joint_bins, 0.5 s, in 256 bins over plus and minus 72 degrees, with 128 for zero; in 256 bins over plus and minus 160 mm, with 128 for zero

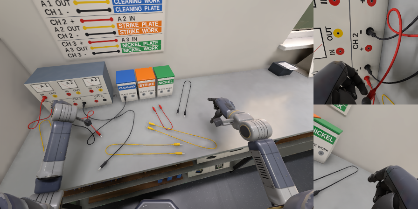R joints 85 36 -79 112 35 -48 12, 535 -276 108, 47 15 -87, 88 0 48, 72, tips 15 -12 123, 16 105 124, 6 44 74, -10 40 66, -21 39 60. L joints 59 33 -51 97 -16 -75 -16, 508 497 88, -7 76 -64, -99 -10 -1, 0, tips 18 -36 106, 19 -56 108, 7 -44 66, -10 -42 59, -21 -40 53. Torso joints 500. Base. Head 0 46. Camera 113 0 583, 70 0 -72, 0 -100 0

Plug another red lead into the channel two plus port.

128 128 128 128 128 128 128 189 128 128 128 128 128 128 128 128 128 128 128 128 128 128 128 156 125 119 131 181 159 74 0 127 126 130 128 131 129 128 129 135 128 130 133 128 129 133 128 128 128 128 128 128
